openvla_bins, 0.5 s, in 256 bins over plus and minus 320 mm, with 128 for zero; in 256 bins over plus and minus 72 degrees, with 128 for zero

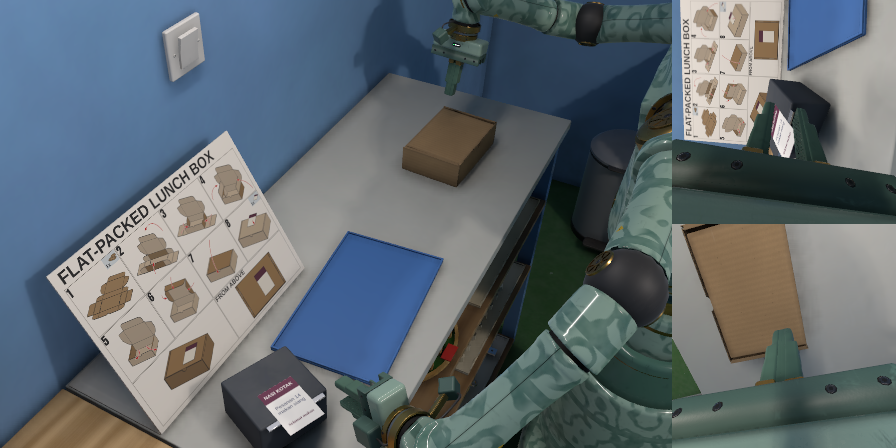R 257 -303 1665, -13 85 50, -85 -36 38, 0. L 17 242 1057, -56 -18 81, 23 90 36, 23. Base. Camera 971, 0 -77 -64

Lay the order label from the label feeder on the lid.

135 121 136 128 128 128 0 128 128 128 128 128 128 53 128 141 128
